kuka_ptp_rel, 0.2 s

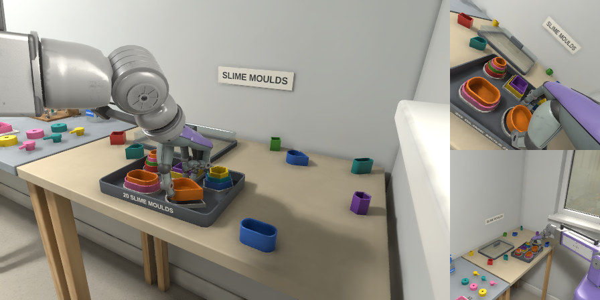R joints 29 84 59 24 -54 -42, 629 -238 44, 0 0 -100, 100 7 0, 48, tips 15 14 122, 23 77 123, 7 77 123, -8 30 73, -18 31 65. Torso joints 602. Base. Camera 271 -525 293, 82 44 -37, 49 -87 3

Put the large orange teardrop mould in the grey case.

PTP_REL {A1 0.07, A2 -0.20, A3 2.5, A4 0.10, A5 -0.53, A6 1.43}
GRIP(32.6)
SET_ring({ring_x 0.1, ring_y 0.1, ring_z 1.6})
